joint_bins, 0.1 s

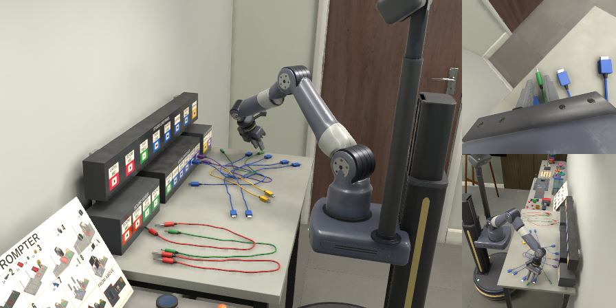R joints 38 57 59 -39 65 100, 453 -463 40, -29 -50 -82, -86 51 0, 23. Torso joints 422. Base. Camera 92 1609 758, 21 -92 -34, -97 -24 3

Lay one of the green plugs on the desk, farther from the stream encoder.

129 130 128 127 126 128 54 128 128 128 128
